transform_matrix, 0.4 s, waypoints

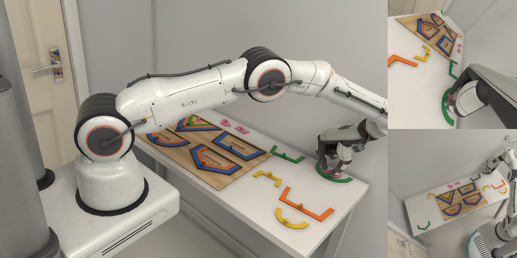R 716 -266 45, 14 -3 -99, 18 98 0, 6, tips 22 47 176, 22 86 178, 9 62 105, -14 57 94, -30 56 84. Base. Camera -235 -553 690, 62 60 -51, 71 -70 3
matrix: -0.974 0.178 0.143 0.716 0.176 0.984 -0.028 -0.266 -0.146 -0.002 -0.989 0.045; gripper: 0.006; thumb: 0.022 0.047 0.176; index: 0.022 0.086 0.178; middle: 0.009 0.062 0.105; ring: -0.014 0.057 0.094; little: -0.030 0.056 0.084
base: 0.000 0.000 0.000

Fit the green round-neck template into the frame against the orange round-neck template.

matrix: -0.974 0.178 0.143 0.717 0.176 0.984 -0.027 -0.264 -0.146 -0.001 -0.989 0.044; middle: 0.008 0.061 0.105
